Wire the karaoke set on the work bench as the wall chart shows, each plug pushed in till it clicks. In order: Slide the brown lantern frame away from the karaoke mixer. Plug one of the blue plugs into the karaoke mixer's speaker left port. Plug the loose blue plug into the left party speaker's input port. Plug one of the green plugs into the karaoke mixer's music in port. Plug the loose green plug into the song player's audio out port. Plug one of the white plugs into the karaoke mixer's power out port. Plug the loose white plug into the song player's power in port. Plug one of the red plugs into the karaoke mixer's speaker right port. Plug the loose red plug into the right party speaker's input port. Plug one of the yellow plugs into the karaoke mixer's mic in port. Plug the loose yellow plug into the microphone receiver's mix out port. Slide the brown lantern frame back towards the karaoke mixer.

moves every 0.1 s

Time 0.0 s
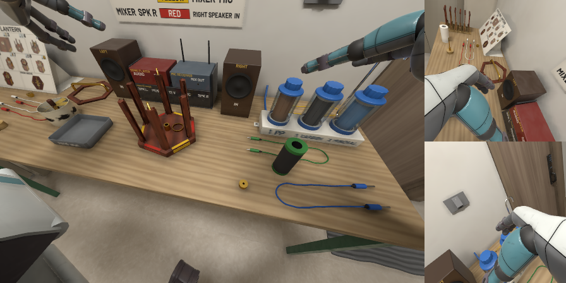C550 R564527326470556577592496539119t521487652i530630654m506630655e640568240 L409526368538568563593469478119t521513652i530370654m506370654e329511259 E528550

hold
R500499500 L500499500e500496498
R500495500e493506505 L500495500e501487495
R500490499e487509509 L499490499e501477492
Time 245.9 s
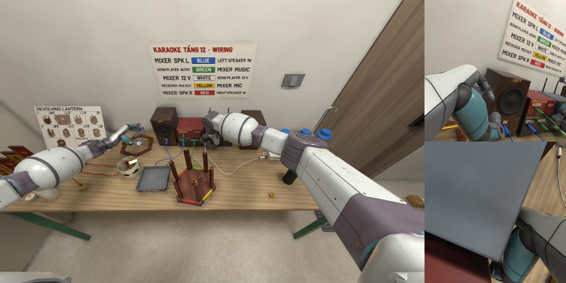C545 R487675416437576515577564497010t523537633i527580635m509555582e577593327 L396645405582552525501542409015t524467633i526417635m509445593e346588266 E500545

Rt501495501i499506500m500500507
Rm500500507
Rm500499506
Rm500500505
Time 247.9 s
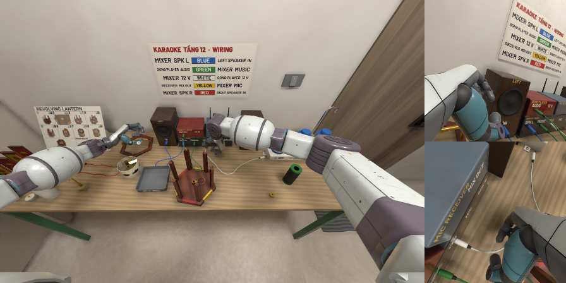C545 R495666397437576516577564499015t524533633i526583635m509555593e597590322 L397642405582552524501542409015t524467633i526417635m509445593e346588265 E500545

R526467495507493496500 L502457500
R532462492508492495500 L507450499500499501500
R536457492508491494500e539472491 L518449498499498503500
R536455492508491494500e538469490 L530455498498497504500
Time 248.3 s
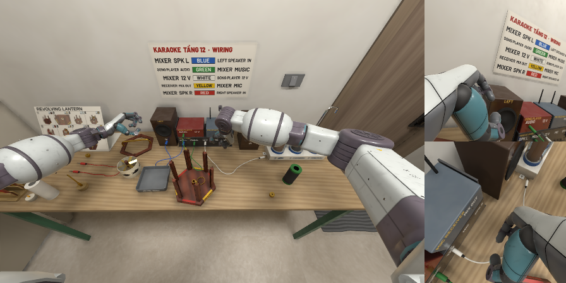C545 R507650395441579518581557515015t524533633i526583635m509555593e610582319 L401623405580554526501541409015t524467633i526417635m509445593e340577262 E500545

R536456493509491494500e538470487 L543470498496496505500
R536457492509491494500e537473483 L552485497496495506500
R536456492509490494500e536473481 L557499497496495507500
R536455493508490494500e535474480 L556508497496495507500
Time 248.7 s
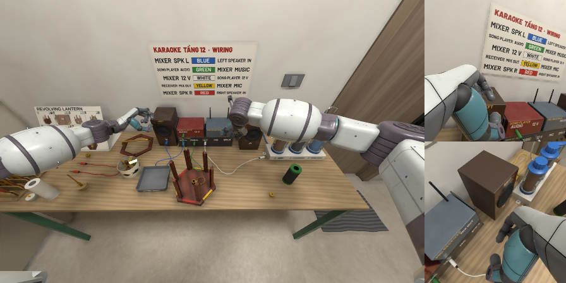C545 R522632392445581521582547533015t524533633i526583635m509555593e625570313 L421619404574562528505536407015t524467633i526417635m509445593e339568264 E500545

R534458493508491495500e533476479 L553512497496495506500
R531461493507492495500e530478479 L550512497496495506500
R531461493508492495500e529478477 L550512497496495506500e513477533
R534458493509492495500e530477473 L552512497496495507500e517480537
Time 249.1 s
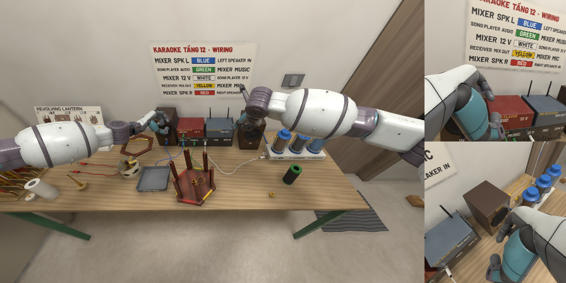C545 R535615389449582525581536547015t524533633i526583635m509555593e638561304 L442624403567568529509531405015t524467633i526417635m509445593e342559275 E500545

R536457492509491495500e532478469 L555516495495495508500e521485540
R537455492509491494500e531479467 L557514496495494508500e526488543
R537455492509491494500e529480465 L558514496495494508500e530491545
R536456492509491495500e528481463 L558514497495494507500e535494546
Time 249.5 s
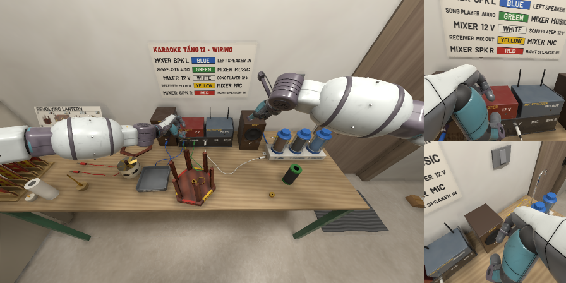C545 R550597386452583529576523561015t524533633i526583635m509555593e650552291 L464631401557576530514526405015t524467633i526417635m509445593e352555292 E500545

R535456492509491495500e527483461 L557514497495495507500e539497546
R536455492509490494500e525484459 L557515497495495507500e543499545
R536456492509491494500e523486459 L557514497495494508500e547500545
R535458492509491495500e521488459 L558514497496494508500e551502544
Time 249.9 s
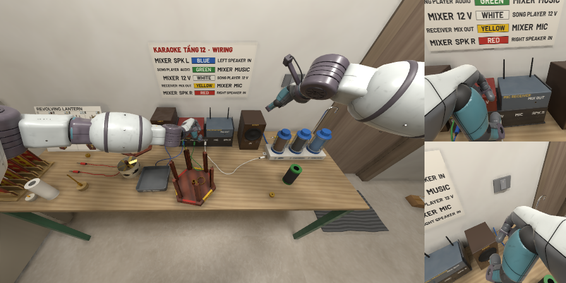C545 R565580383455583534569508572015t524533633i526583635m509555593e660546275 L486637400548583528520521404015t524467633i526417635m509445593e368555309 E500545

R530465493507493496500e517491464 L559514497496494507500e555504542
R523472495506494497500e512493472 L558514497496494507500e558504539
R513483498 L558514497495494507500e562504536
R505494500 L557516497495494507500e564506532
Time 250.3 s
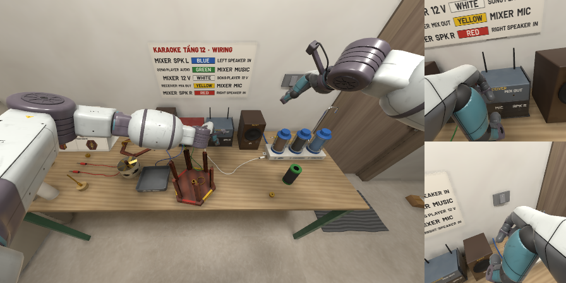C545 R573570381456582536564500577015t524533633i526583635m509555593e665543264 L508643399538589526525517405015t524467633i526417635m509445593e391556325 E500545

R501499501500500500500 L558515498495494507500e567508528
L558514498496495507500e568508524
L558514497496495508500e570509520
L557514496496494507500e571510516
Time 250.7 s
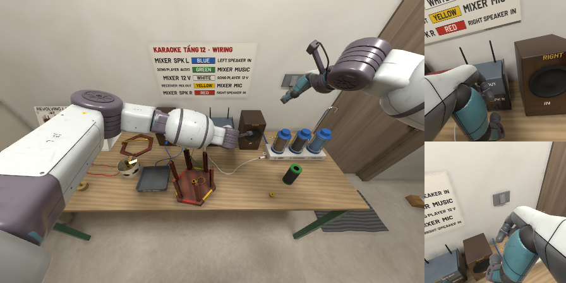C545 R573570381456582536564500577015t524533633i526583635m509555593e665542264 L531650398527594523531514406015t524467633i526417635m509445593e418560335 E500545

L557514496496494507500e572511511
R500500499 L557515497496494507500e573513507
L557515497496494507500e574514502
L557515497495494507500e573518496
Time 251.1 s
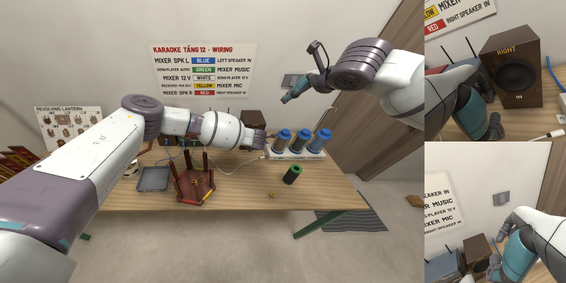C545 R573570381456582536564500577015t524533633i526583635m509555593e665542264 L553656397516597518538511408015t524467633i526417635m509445593e446565338 E500545

L557514497496495507500e569533488
L556516498496495507500e566547479
L549525497497495505500e560557472
L538532500498496504500e552556468
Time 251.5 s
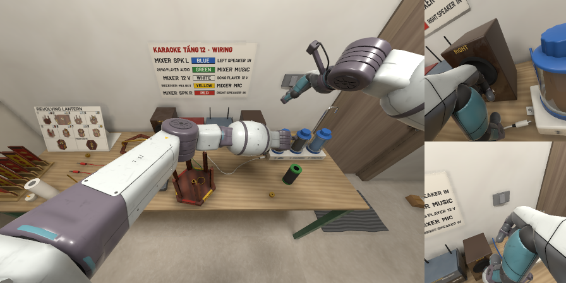C545 R573570381456582536564500577015t524533633i526583635m509555593e665543264 L574664396507599512543508410015t524466633i526417635m509445593e473581331 E500545

L524535502e538548470
L512532502501499501500e523537476
L503521503e510523485
hold
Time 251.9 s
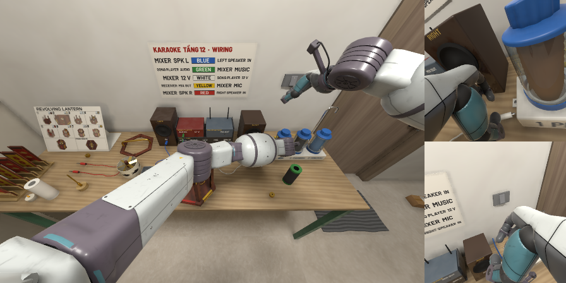C545 R573570381456582536564500577015t524533633i526583635m509555593e665542264 L579674396505599511544508411015t524466633i526417635m509445593e485596321 E500545

L499503501
hold
hold
hold
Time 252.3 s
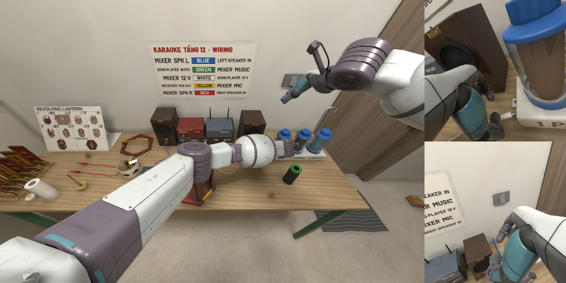C545 R573570381456582536564500577015t524533633i526583635m509555593e665542264 L579675397505599512544509411015t524466633i526417635m509445593e485597321 E500545

L499501501
L499509501
L498517502500501500500
L500522501
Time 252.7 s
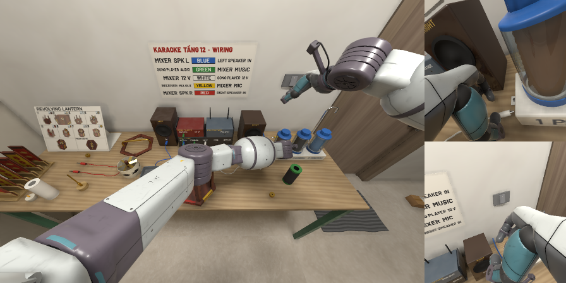C545 R573570381456582536564500577015t524533633i526583635m509555593e666542264 L579679397505599512544509410015t524466633i526417635m509445593e486598320 E500545

L500521502
L501518501500501499500
L500514501
L500507500
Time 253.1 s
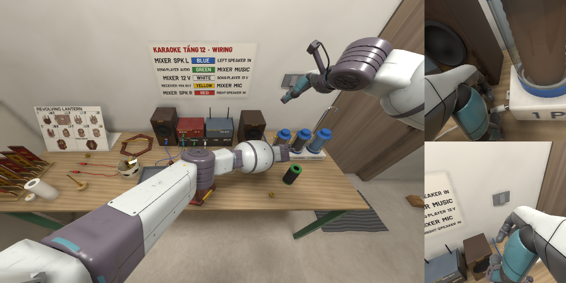C545 R573570381456582536564500577015t524533633i526583635m509555593e665542264 L579685398506599512543508410015t524466632i526417635m509445593e488601317 E500545

L500503500501500500500
hold
hold
hold
L500501501t500498501i500503500
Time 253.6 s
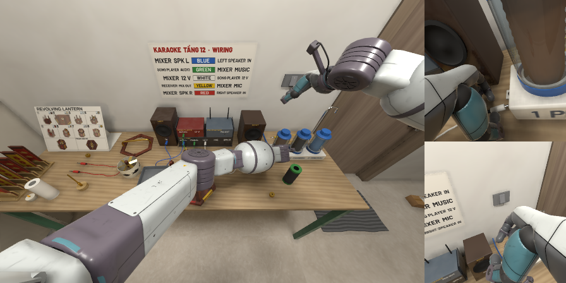C545 R573570381456582536564500577015t524533633i526583635m509555593e666543264 L579686398506599512543509410014t524466632i526417635m509445593e488602317 E500545

Lt500497501i500505500
hold
Lt500497501i500505500
Li500505501
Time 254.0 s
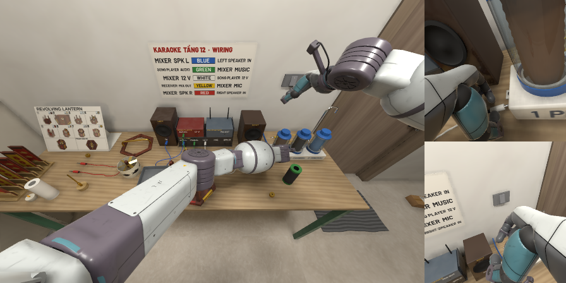C545 R573570381456582536564500577015t524533633i526583635m509555593e666543264 L579685398506599512543509410009t524463633i526422635m509445593e488602317 E500545

L499501501t500498501
Lt500498500i500505500
Lt500497500i501506499
Lt500496500i501506499
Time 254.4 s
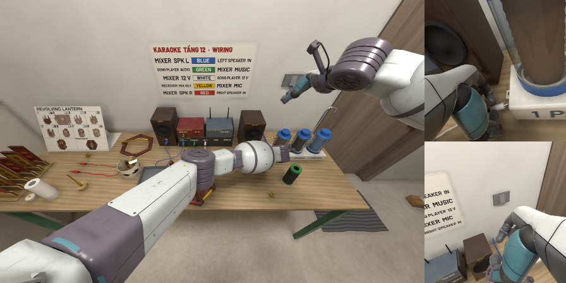C545 R573570381456582536564500577015t524533633i526583635m509555593e666542264 L579685397506599513543509410003t524461633i527429636m509445593e488602317 E500545

Lt500496501i500505500
Lt500501500i499500500
Lt501496498i501505497m500500498
Lt501490495i502510494m500501496
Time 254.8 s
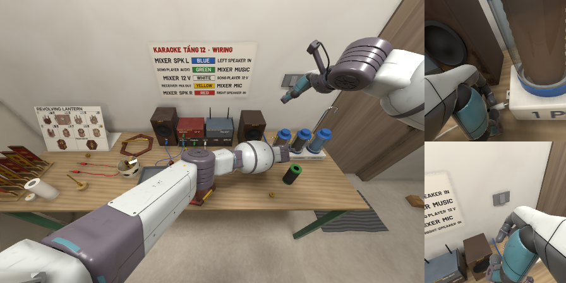C545 R573570381456582536564500577015t524533633i526583635m509555593e666542264 L579685398506599513543509410000t524459633i527431635m509445592e488602317 E500545

L499496498t502485493i503514492
L497486493m500500496e488494508
L492475489t502485494i503514492m500500496e477491514
L486468487499501500500m500500496
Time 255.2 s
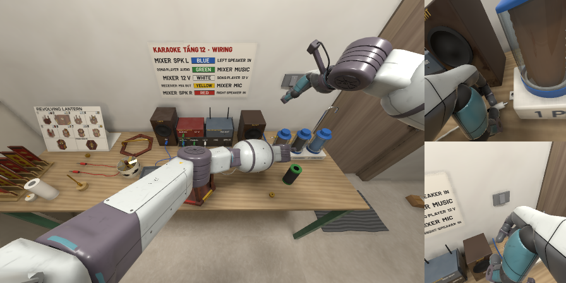C545 R573570381456582536564500577015t524533633i526583635m509555593e665542263 L578680395506599513543510410000t524457632i528432635m509446587e483600320 E500545

L476467489498502499500m500500496
L465465496497504499500i503515491m500500496
L456466500497505499500e439486518
L452466502497505498500m500500496e437483516
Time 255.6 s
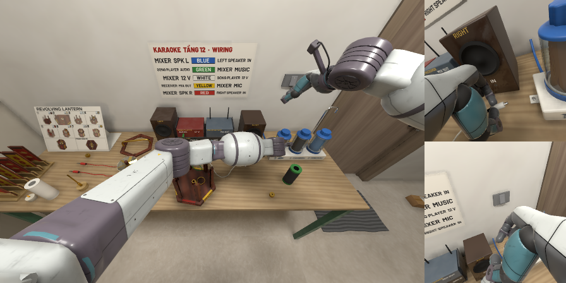C545 R573570381456582536564500577015t524533633i526583635m509555593e665542263 L565667392508599511539507408000t524457633i528432635m509446582e463596327 E500545

L452467502496505498500e438483512
L452467502496505498500e440484509
L452469502496504499500m500498499e443484505
L450470503497502499500e445484502
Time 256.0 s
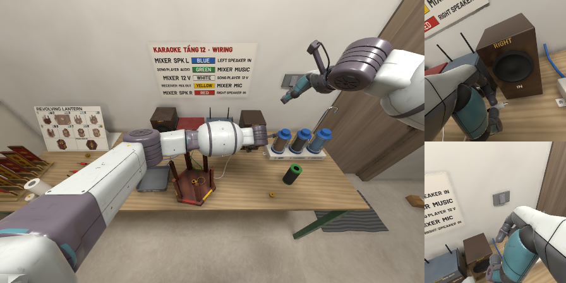C545 R573570381456582536564500577015t524533633i526583635m509555593e666543263 L547654392511599507533503406000t524457632i529432635m509445579e439590330 E500545

L448474504497499499500e449485499
L446479504497497500500e452488496
L445483506498494500500e456490494
L444487507498492501500e459491493
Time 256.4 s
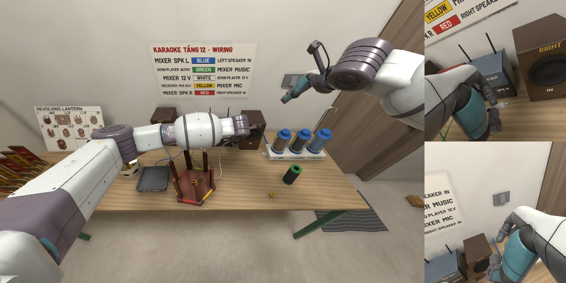C545 R573570381456582536564500577015t524533633i526583635m509555593e666542264 L526645394512599506536501407000t524457632i529432635m509444579e419585329 E500545

R498506500499499501500 L443491508498489501500e463493492
R495517501497497503500 L443494508498488502500e467494491
R491530501494495505500 L444495508499487502500e470495490
R488541501492493508500 L444496508499486502500e472495490
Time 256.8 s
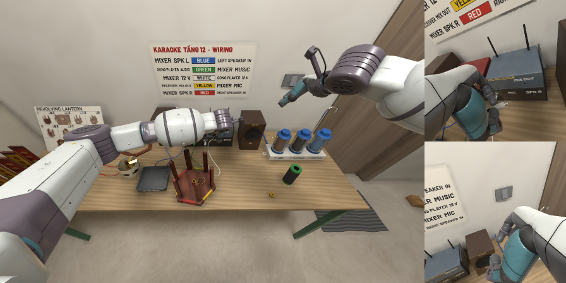C545 R571576381452582531561506579015t524533633i526583635m509555593e665544264 L503641397510599506551500414000t524457632i529432635m509444579e405582325 E500545

R486547501491492509500 L447499507498485502500e476497490
R486550501490492509500 L453501506498484501500e481500492
R485550501490492510500 L465504503498483499500e489503494
R485551501490492510500 L476508500498483498500
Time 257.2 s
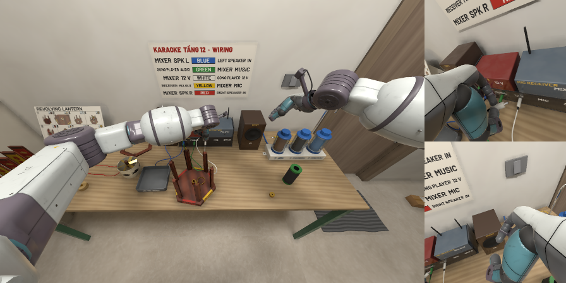C545 R564595380439578514550524583015t524533633i526583635m509555593e665549266 L484642399509599505568498427000t524457633i529432635m509444579e396582321 E500545

R485549501491492510500 L487508497498484498500
R485549501491492510500 L493510496498484497500
R486551501490492510500 L496511495498484497500
R485551501490492509500e490517517 L496511495498484497500
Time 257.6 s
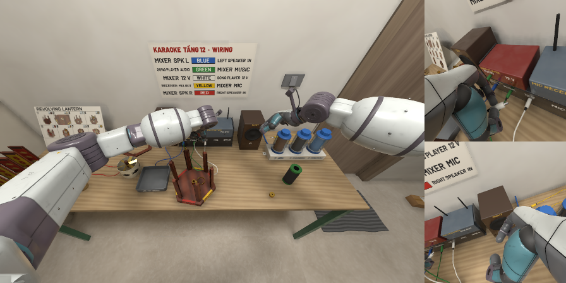C545 R558615380429570496536541584015t524533633i526583635m509555593e662555271 L479646398513599505583492444000t524457633i529432635m509444579e397587320 E500545

R485551501490492509500e489517518 L497510495498485497500
R484551501491492509500 L497512495497485496500
R484552500490492509500 L496512496498485496500
R484551501490492510500 L496511495498485497500e505509498
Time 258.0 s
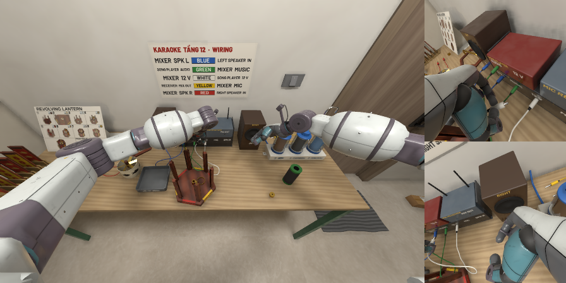C545 R551635379422559478520556580015t524533633i526583635m509555593e656564279 L478650396517598506592486464000t524457633i529432635m509444579e400592319 E500545

R484550501491492510500 L496510495498485497500
R484550501491492509500 L496511495498485497500
R486545500492493508500 L497512494498485496500
R488535500493495506500e481524514 L497511495498485496500
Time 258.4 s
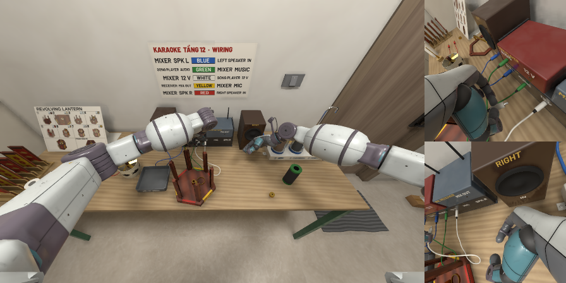C545 R544654379419545462503568573015t524533633i526583635m509555593e648578286 L477654393521597507597480484000t524457633i529432635m509444579e401597317 E500545

R493522500496497504500e488513509 L496509496498486497500
Re494505505 L497508496498489498500
L498506497499493498500
R500500500
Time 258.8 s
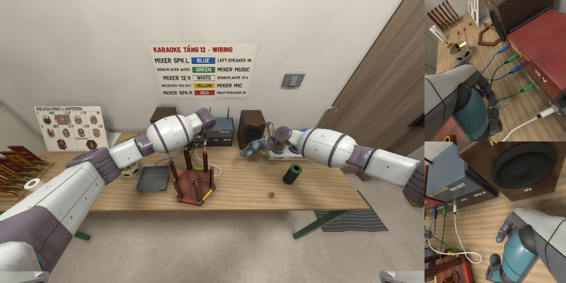C545 R542660379419540458499571571015t524533633i526583635m509555593e644581289 L476658392524597509597476500000t524457633i529432635m509444579e403600316 E500545

L500500499500499500500
hold
L500500500
hold
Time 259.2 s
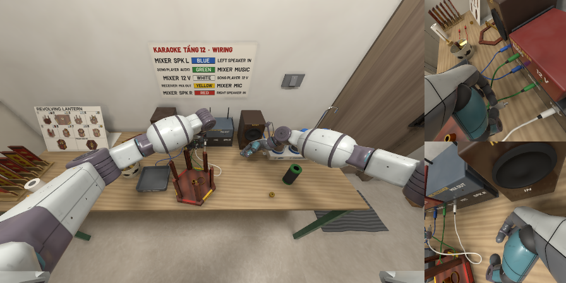C545 R542660379419541458499571571015t524533633i526583635m509555593e644581289 L476658392524597509597476501000t524457633i529432635m509444579e403601316 E500545

L500499504500499500500
L500499512499497500500
L500498523499495500500
L499497532498492500500e521490515
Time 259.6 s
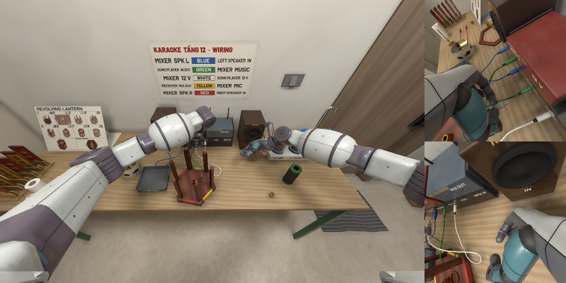C545 R542660379419541459499570571015t524533633i526583635m509555593e645581289 L476657397524597509597476505000t524457633i529432635m509444579e406600318 E500545

L499498534498492500500
L499498530499495500500
L500499521500498500500
L499499510501499500500
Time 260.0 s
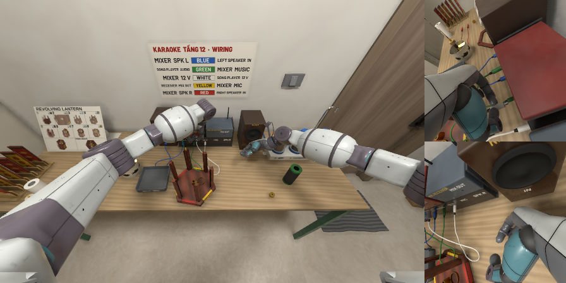C545 R542660379419541458499571571015t524533633i526583635m509555593e644581289 L475656408523597508596476513000t524457633i529432635m509444579e414596322 E500545

hold
hold
Lt503486494
L500500501
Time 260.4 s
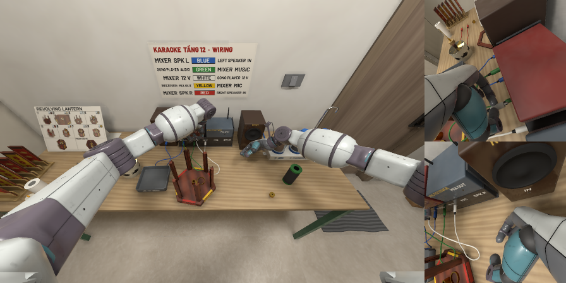C545 R542660379419541459499571571015t524533633i526583635m509555593e645581289 L475656409523597509596476513000t524457633i529432635m509444579e415596323 E500545

L500500504
L500500508
L500500510
L500500508
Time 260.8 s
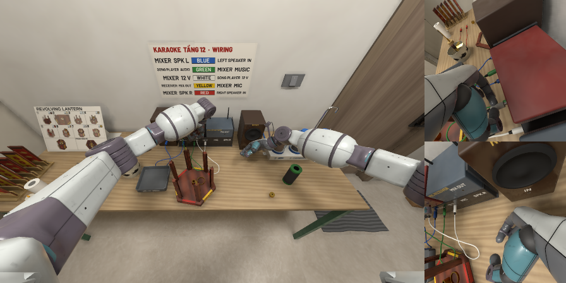C545 R542660379419541459499570571015t524533633i526583635m509555593e645581289 L475656412523597509596476513000t524457633i529432635m509444579e417595324 E500545

L500500507
L500500506500500500500
L500499505
hold
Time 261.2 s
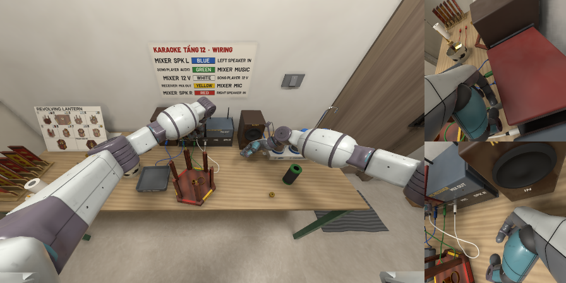C545 R542660379419541459499570571015t524533633i526583635m509555593e645581289 L475656414523597508596476513000t524457633i529432636m509444579e418595325 E500545

hold
hold
L500500503
L500500506
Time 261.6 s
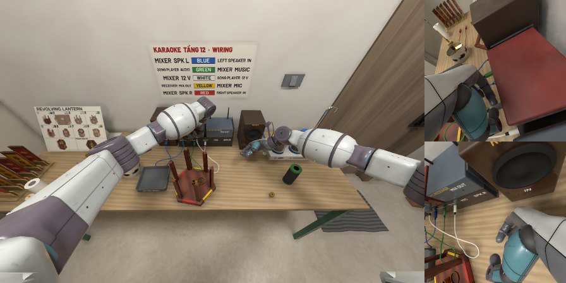C545 R542660379419541459499570571015t524533633i526583635m509555593e645581289 L475656414523597509596476513000t524456633i528432636m509444579e418595325 E500545

L500500509
L500500511
L500500512
L500500510
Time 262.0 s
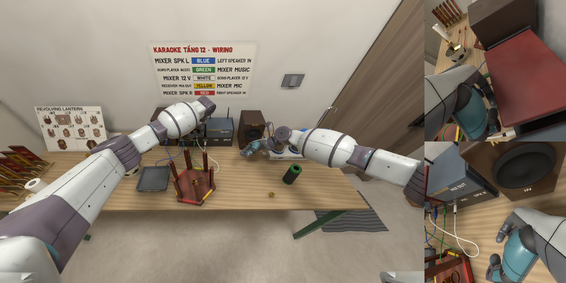C545 R542660379419541459499570571015t524533633i526583635m509555593e645581290 L475656417523597509596476513000t521456632i528432636m509444579e420594326 E500545

Lt504486493
hold
hold
hold
L500501508
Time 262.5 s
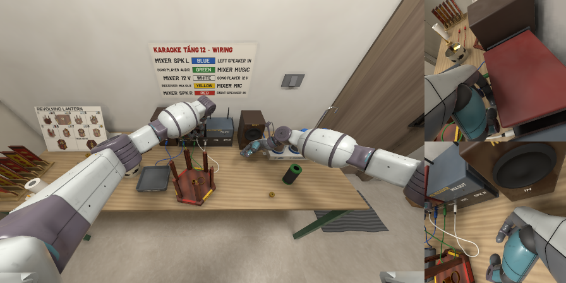C545 R542660379419541459499570571015t524533633i526583635m509555593e645581290 L475656417523597509596476513000t520456632i528432636m509444579e420594326 E500545

L500501510
hold
hold
hold
